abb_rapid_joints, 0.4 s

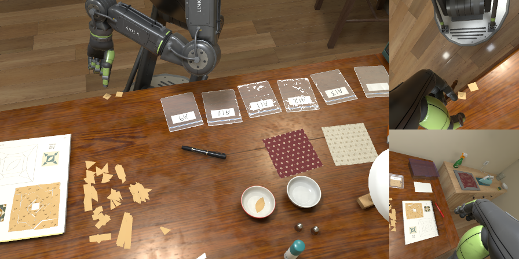R joints 126 5 -85 84 -91 95 -101, 450 72 514, 0 0 -100, 100 0 0, 96, tips 15 -12 123, 21 106 124, 4 106 125, -13 107 122, -28 104 102. L joints 28 23 -74 123 17 -102 -61, 315 72 52, 68 37 -63, 41 52 75, 13, tips 15 -27 124, 15 -66 125, 6 -44 74, -10 -40 66, -22 -39 59. Torso joints 459. Camera 749 675 846, -46 -30 -83, -55 83 0
T_ROB_R: MoveAbsJ [126.2,4.8,-85.2,83.6,-91.3,94.6,-101.3], vmax, fine, tool0;
T_ROB_R: g_MoveTo 96.0;
T_ROB_R: Set_thumb [14.9,-12.0,123.1];
T_ROB_R: Set_index [21.1,105.6,124.2];
T_ROB_R: Set_middle [3.9,106.3,125.3];
T_ROB_R: Set_ring [-12.6,106.7,121.6];
T_ROB_R: Set_little [-28.2,104.3,102.2];
T_ROB_L: MoveAbsJ [28.3,23.1,-74.3,122.6,17.3,-101.6,-61.1], vmax, fine, tool0;
T_ROB_L: g_MoveTo 12.9;
T_ROB_L: Set_thumb [15.0,-27.1,124.3];
T_ROB_L: Set_index [15.3,-66.3,125.2];
T_ROB_L: Set_middle [6.4,-43.7,74.2];
T_ROB_L: Set_ring [-9.8,-39.9,66.0];
T_ROB_L: Set_little [-21.7,-39.5,59.4];
Set_torso [459.1];

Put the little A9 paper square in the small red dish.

T_ROB_R: MoveAbsJ [126.2,4.8,-85.2,83.7,-91.3,94.6,-101.3], vmax, fine, tool0;
T_ROB_L: MoveAbsJ [27.0,20.4,-77.0,115.3,14.1,-96.0,-60.9], vmax, fine, tool0;
T_ROB_L: g_MoveTo 13.0;
T_ROB_L: Set_thumb [15.2,-27.6,124.3];
T_ROB_L: Set_index [15.2,-66.7,125.2];
T_ROB_L: Set_middle [6.3,-43.5,73.6];
T_ROB_L: Set_ring [-9.8,-39.9,66.1];
T_ROB_L: Set_little [-21.6,-39.5,59.4];
